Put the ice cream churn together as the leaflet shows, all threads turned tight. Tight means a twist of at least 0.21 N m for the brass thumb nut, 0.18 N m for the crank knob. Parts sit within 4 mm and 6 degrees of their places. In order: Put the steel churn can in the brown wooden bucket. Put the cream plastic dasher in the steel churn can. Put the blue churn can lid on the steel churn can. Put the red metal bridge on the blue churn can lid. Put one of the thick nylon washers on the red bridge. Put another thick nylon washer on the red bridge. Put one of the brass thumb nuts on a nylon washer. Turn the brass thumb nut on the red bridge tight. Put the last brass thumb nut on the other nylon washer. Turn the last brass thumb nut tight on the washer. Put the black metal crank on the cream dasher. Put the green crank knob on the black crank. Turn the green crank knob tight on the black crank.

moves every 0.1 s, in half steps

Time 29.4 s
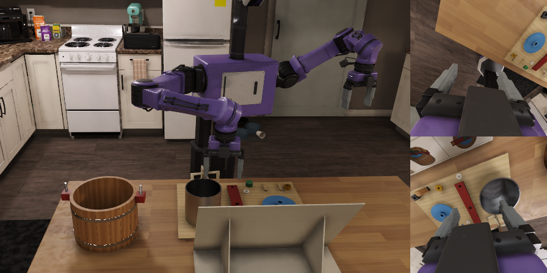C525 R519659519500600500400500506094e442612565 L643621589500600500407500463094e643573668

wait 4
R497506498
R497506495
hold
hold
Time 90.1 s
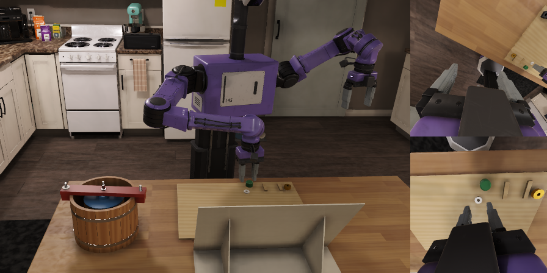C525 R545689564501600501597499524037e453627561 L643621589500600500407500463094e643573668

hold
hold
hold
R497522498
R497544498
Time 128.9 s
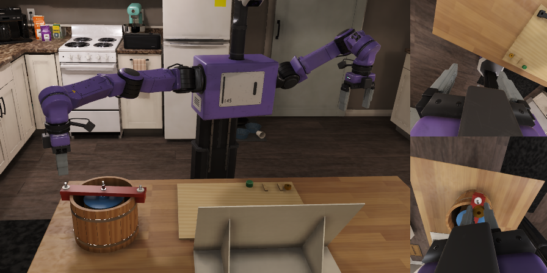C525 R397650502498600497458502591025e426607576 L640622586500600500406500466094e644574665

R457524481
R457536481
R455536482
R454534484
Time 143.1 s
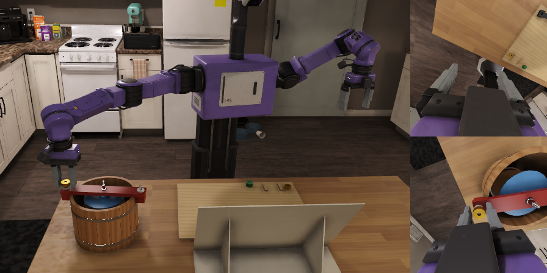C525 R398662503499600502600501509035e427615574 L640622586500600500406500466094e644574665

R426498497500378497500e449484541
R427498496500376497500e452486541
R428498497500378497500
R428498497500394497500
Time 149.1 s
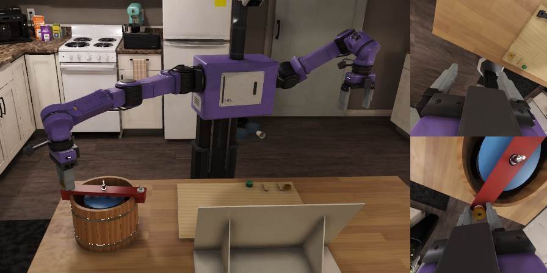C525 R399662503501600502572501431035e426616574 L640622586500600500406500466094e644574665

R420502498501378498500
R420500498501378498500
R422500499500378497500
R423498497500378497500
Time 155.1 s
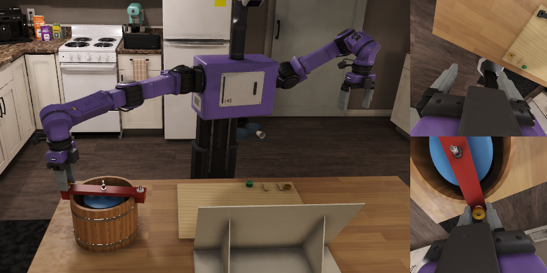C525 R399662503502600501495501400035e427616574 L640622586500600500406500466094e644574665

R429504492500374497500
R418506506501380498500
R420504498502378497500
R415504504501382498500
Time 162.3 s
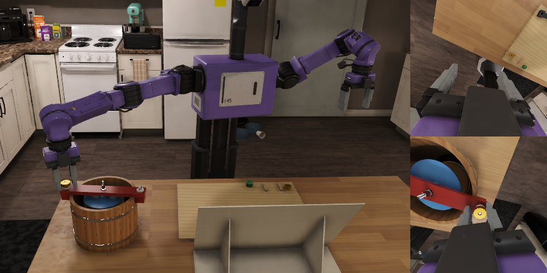C525 R399663502503600499416502446035e426617575 L640622586500600500406500466094e644574665

R421514509504486495500
hold
hold
R421514509504550495500
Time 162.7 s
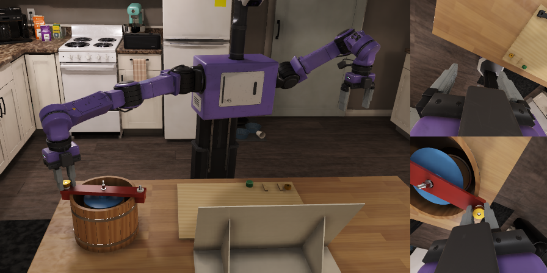C525 R399663503503600499423502437026e426617575 L640622586500600500406500466094e644574665

R423514507504592495495
R423514507507632495500
R424516509507656495500
R427516508507650495500
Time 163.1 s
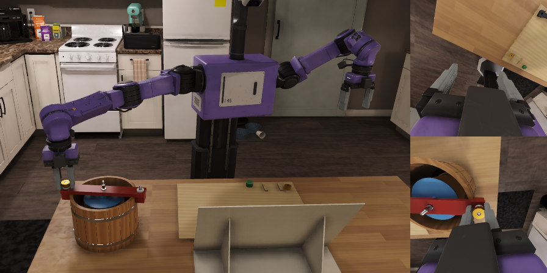C525 R398663503502600498400502491026e425617576 L640622586500600500406500466094e644574665

R428516507507626495500
R428514507507594495500
R431514506505562494500
R431514506504540495493
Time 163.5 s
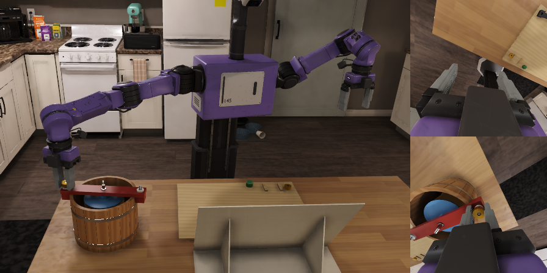C525 R398663502501600498405501530027e424618576 L640622586500600500406500466094e644574665

R430514508502528494504
R430514508
hold
hold
hold
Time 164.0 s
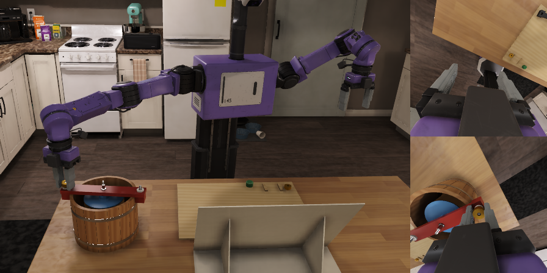C525 R398663502501600498405501531027e424618577 L640622586500600500406500466094e644574665

R431514506505544494500
R433514508505566494500
R433514508507584495500
R433514508504586495500
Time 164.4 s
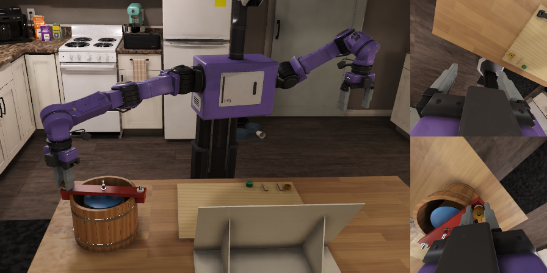C525 R398663503500600498415501552027e424618577 L640622586500600500406500466094e644574665

R433514508504568495500
R434514506504548495500
hold
hold
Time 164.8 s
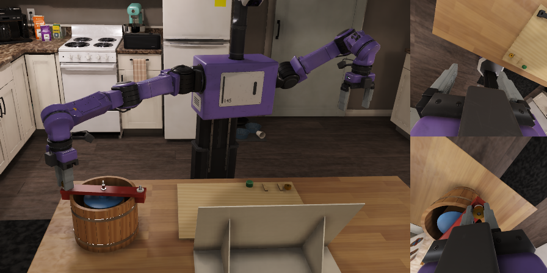C525 R398663503500600498424501565026e423618577 L640622586500600500406500466094e644574665

hold
hold
R432514505502522494510
hold
hold
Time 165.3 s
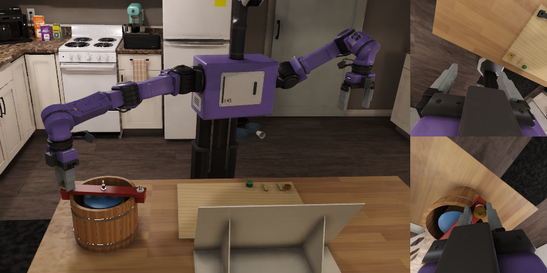C525 R399663502500600498424501565035e424618577 L640622586500600500406500466094e644574665

hold
R427516508504522495500
hold
hold
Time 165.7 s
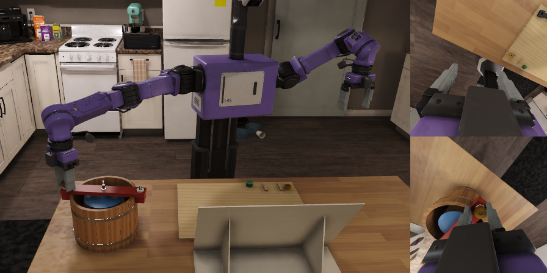C525 R399663502500600498424501565035e424618577 L640622586500600500406500466094e644574665

hold
hold
R428514510
R427514511505516494500
R425514514507486495500
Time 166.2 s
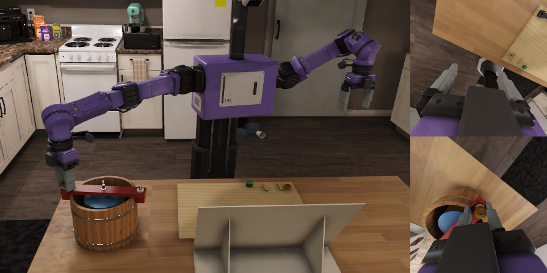C525 R399663502500600498423501564035e423618577 L640622586500600500406500466094e644574665

R422514515507450495500e466496529 Le526532531
R422512515507422495500
R422512512504410495500
R426512510502408494500
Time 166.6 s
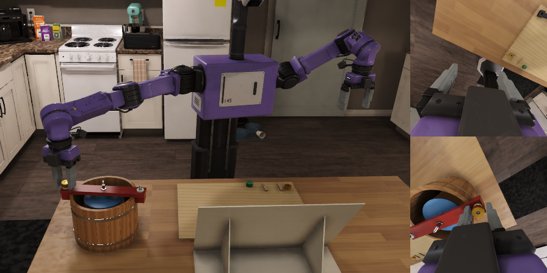C525 R398662503500600500402500520035e425618576 L640622586500600500406500466094e644574665

R426516510502408494500
R426514510502408494500
R424512509504410495500
R424512509504424495500
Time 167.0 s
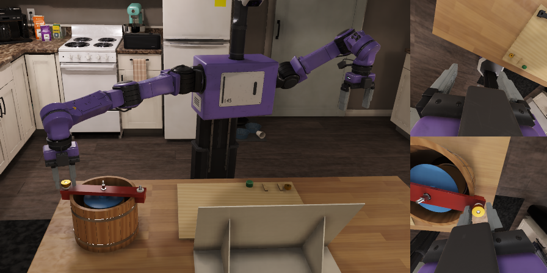C525 R398662503500600500411500453035e425617576 L640622586500600500406500466094e644574665

R424512509504442495487
R424512509502474494500
R423512507502500494500
R423512510504518495495
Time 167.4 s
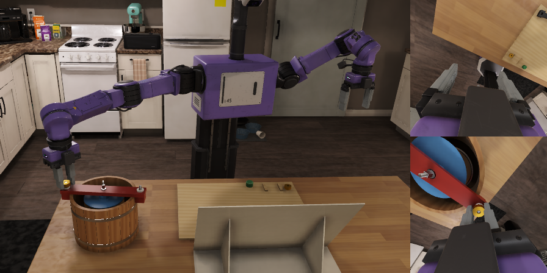C525 R398662503500600500434500425026e425617576 L640622586500600500406500466094e644574665

R423512510504530495495
R423512510504568495500
R423514510504610495500
R424514509505644497500
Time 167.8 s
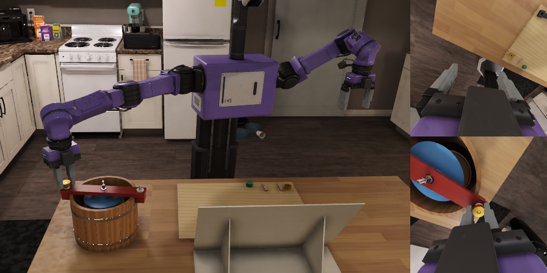C525 R398662503500600500421500438027e425617576 L640622586500600500406500466094e644574665

R425514507505654497500
R427516506505638497500
R427516506505612497500
R425516507505578494500
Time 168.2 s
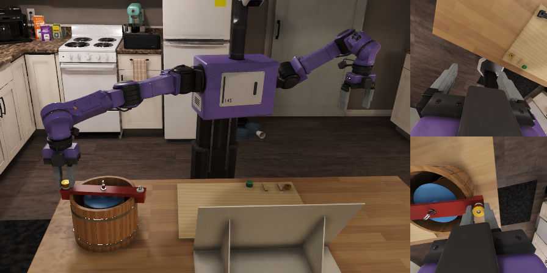C525 R398662503500600500400500501026e425617576 L640622586500600500406500466094e644574665

R425516507505552494500
R424516509504536495494
hold
hold
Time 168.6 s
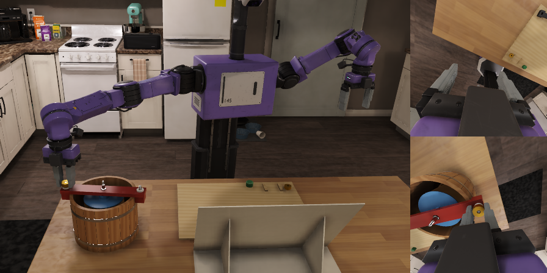C525 R398662503500600500401500512026e425617576 L640622586500600500406500466094e644574665

hold
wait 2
R424516509504526495512
hold
hold
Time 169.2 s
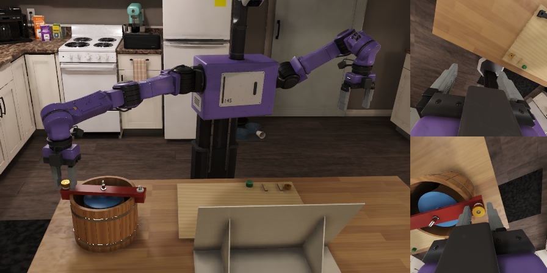C525 R398662503500600500401500513038e424617576 L640622586500600500406500466094e644574665

hold
hold
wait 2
R428496510505522494500
R438476510505516494500
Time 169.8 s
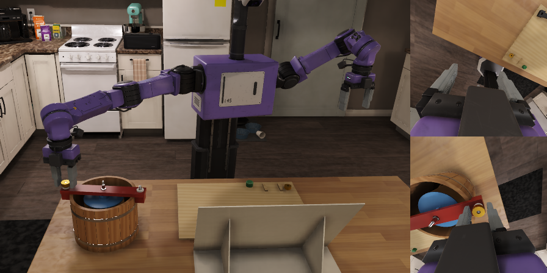C525 R398662503500600500401500513038e424617576 L640622586500600500406500466094e644574665

R477456510505492494500
R527448514502464494500e424490573
R586456527502428497500
R623472544500406497500
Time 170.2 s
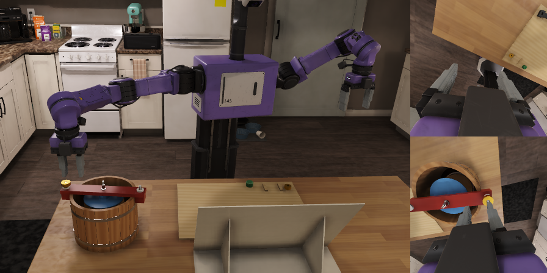C525 R406652505501600501400501491038e418616582 L640622586500600500406500466094e643574665

R643490555501390498500
R656502558500384497500
R656514558502384497500
R657522556501384496500
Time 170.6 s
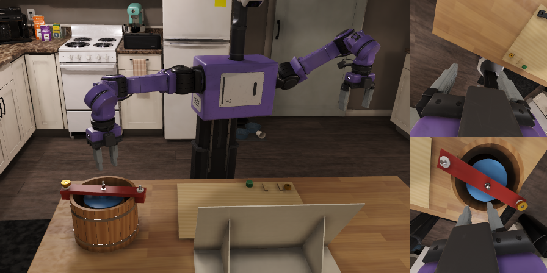C525 R431651515500600500426500433038e409616593 L640622586500600500406500466094e643574664

R654532556502384497500
R653538555501386496503
R653540555502386497500
R653540555501386496500
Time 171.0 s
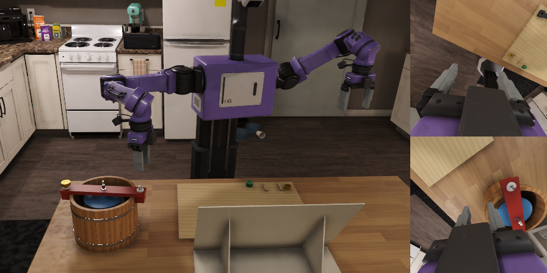C525 R457656525500600501483501402041e408617594 L640622586500600500406500466094e643574664

R653540555501386496500e543508440 Le529532531
R653540555501386496500e556512427
R653542555501388496500
R653542555501388496500
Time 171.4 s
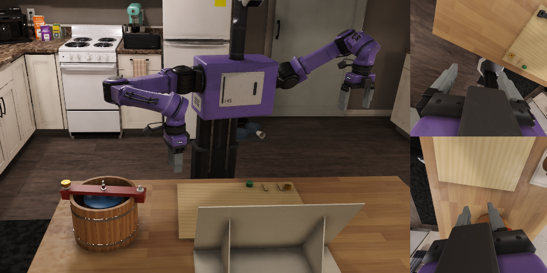C525 R483662534500600501547501412041e413618588 L640622586500600500406500466094e644574664

R653542555501388496500
R653540555500386497500
R652540557500386497500
R652540557500388497500e642512401
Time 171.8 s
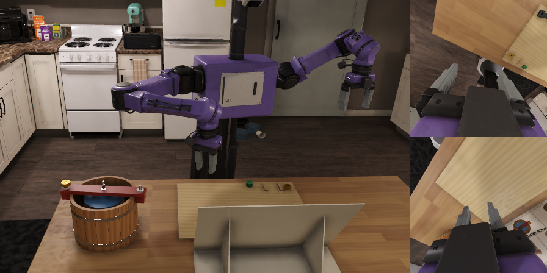C525 R508668544500600502591501459041e424620576 L640622586500600500406500466094e644574664

R650540556498388496500e657514408
R650538556499388494500
R652540557501388496500
R652538557500388497500
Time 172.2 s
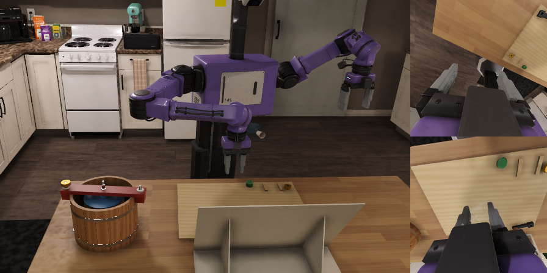C525 R534674554500600502597499523041e443623565 L640622586500600500406500466094e644574664

R653538555498388496500
R650538556498388496503
R649538554498388496500
R644538553498390496500
